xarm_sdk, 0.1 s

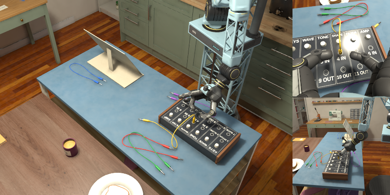R 520 412 122, 72 4 -70, 2 -100 -3, 43, tips 0 -34 158, 30 125 157, 0 32 160, -30 121 160. Base. Camera 1332 1197 1325, -38 -60 -70, -84 54 0
arm.set_servo_cartesian([520.3, 411.9, 122.0, -177.3, -45.8, -0.5])
arm.set_gripper_position(238)
arm.move_thumb(0.0, -34.2, 158.1)
arm.move_index(30.3, 124.5, 157.0)
arm.move_middle(0.0, 31.8, 160.0)
arm.move_ring(-30.3, 121.0, 160.3)
base.move(0.0, 0.0, 0.0)

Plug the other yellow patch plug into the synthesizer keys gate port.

arm.set_servo_cartesian([502.2, 410.2, 136.3, -177.5, -45.8, -0.5])
arm.set_gripper_position(233)
arm.move_thumb(0.0, -33.1, 158.3)
arm.move_index(30.3, 125.1, 156.6)
arm.move_middle(0.0, 31.9, 159.9)
arm.move_ring(-30.3, 124.0, 157.3)
base.move(0.2, 0.0, 0.0)
